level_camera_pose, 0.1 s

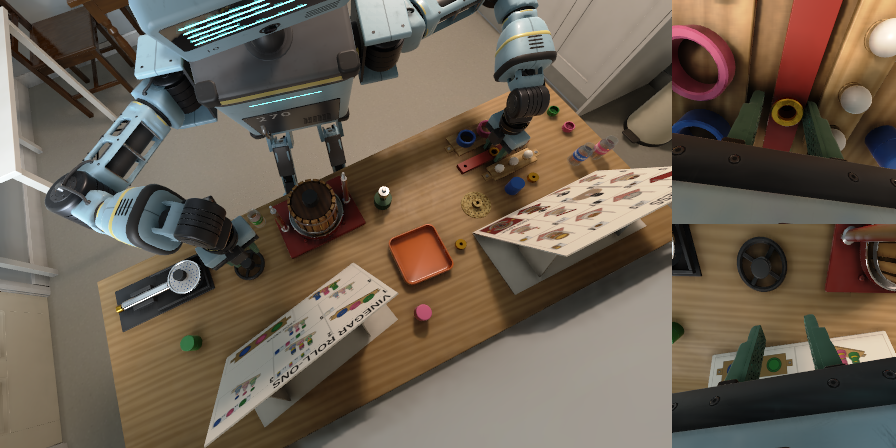R -273 677 182, 0 100 -1, 77 0 64, 42. L 413 836 535, 0 100 0, 43 0 -90, 42. Base. Camera 851, -8 93 35, 100 9 0
R432669295500600499577500564042 L603709384500600500543500410042 B500500500

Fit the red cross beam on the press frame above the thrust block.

L603709384500600500543500410004
